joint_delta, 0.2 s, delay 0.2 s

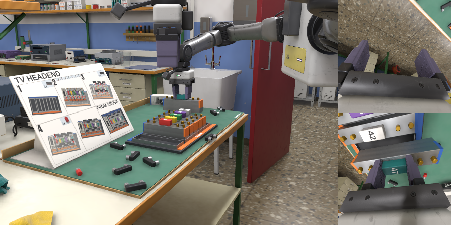R joints 84 59 -98 116 83 -80 -8, 445 -283 138, -4 1 -100, 91 -41 -4, 43. L joints 117 69 -103 109 103 -98 40, 454 391 353, 0 0 -100, 0 -100 0, 94. Torso joints 409. Base. Camera 409 1081 417, 6 -97 -25, -100 -7 -1

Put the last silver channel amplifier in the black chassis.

R476489476541463528559490 L501500500500500499500500 T499 B500500500
